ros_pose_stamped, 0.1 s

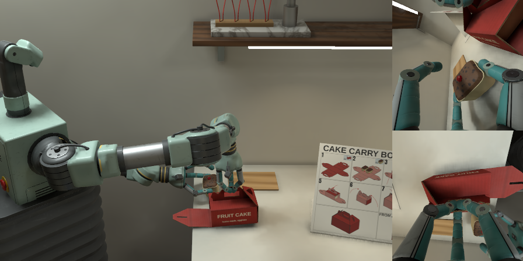R 591 -283 124, 9 -7 -99, -29 95 -10, 0, tips 0 -7 146, 6 1 145, -9 5 147. L 623 -131 74, 78 -62 -9, -57 -65 -50, 82, tips 0 53 146, 36 -21 146, -45 -27 147. Base. Camera -366 -1282 1102, 55 68 -48, 78 -63 0
right_pose: {position: {x: 0.5910, y: -0.2835, z: 0.1243}, orientation: {x: -0.146, y: 0.988, z: -0.043, w: 0.038}}
right_gripper: {position: 0.0000}
right_thumb: {thumb_x: 0.0000, thumb_y: -0.0073, thumb_z: 0.1465}
right_index: {index_x: 0.0064, index_y: 0.0008, index_z: 0.1449}
right_middle: {middle_x: -0.0085, middle_y: 0.0050, middle_z: 0.1472}
left_pose: {position: {x: 0.6233, y: -0.1308, z: 0.0745}, orientation: {x: 0.611, y: -0.413, z: 0.674, w: 0.048}}
left_gripper: {position: 0.0825}
left_thumb: {thumb_x: 0.0000, thumb_y: 0.0530, thumb_z: 0.1464}
left_index: {index_x: 0.0364, index_y: -0.0207, index_z: 0.1463}
left_middle: {middle_x: -0.0450, middle_y: -0.0275, middle_z: 0.1466}
base: {forward: 0.0000, left: 0.0000, turn_left: 0.000}

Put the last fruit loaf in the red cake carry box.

right_pose: {position: {x: 0.5908, y: -0.2834, z: 0.1249}, orientation: {x: -0.146, y: 0.988, z: -0.044, w: 0.038}}
right_gripper: {position: 0.0118}
right_thumb: {thumb_x: 0.0000, thumb_y: 0.0090, thumb_z: 0.1370}
right_index: {index_x: -0.0131, index_y: -0.0078, index_z: 0.1310}
right_middle: {middle_x: 0.0142, middle_y: -0.0092, middle_z: 0.1303}
left_pose: {position: {x: 0.6228, y: -0.1307, z: 0.0726}, orientation: {x: 0.610, y: -0.413, z: 0.674, w: 0.048}}
left_gripper: {position: 0.0680}
left_thumb: {thumb_x: 0.0000, thumb_y: 0.0500, thumb_z: 0.1464}
left_index: {index_x: 0.0372, index_y: -0.0216, index_z: 0.1468}
left_middle: {middle_x: -0.0408, middle_y: -0.0232, middle_z: 0.1465}
